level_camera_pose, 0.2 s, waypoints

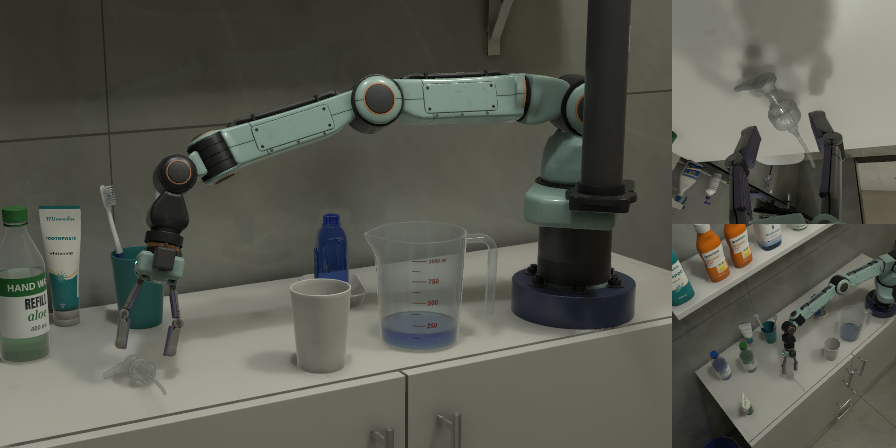R -226 428 1253, -14 90 -42, 94 25 22, 45. Camera 477, 0 23 97, 100 1 0
R443607563486590458594525522045

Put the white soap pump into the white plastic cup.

R443612561484589457594528522045
